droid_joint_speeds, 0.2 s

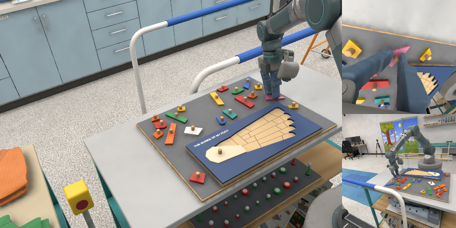R joints 22 42 81 -4 69 -104, 566 -231 835, -23 3 -97, -97 11 24, 17. Torso joints 54. Base. Camera -133 571 1508, 73 -36 -58, -51 -85 -11

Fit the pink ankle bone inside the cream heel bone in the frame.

[0.00, 0.00, 0.00, 0.00, -0.01, 0.00, 0.89, 0.000, 0.000, 0.000, 0.00]
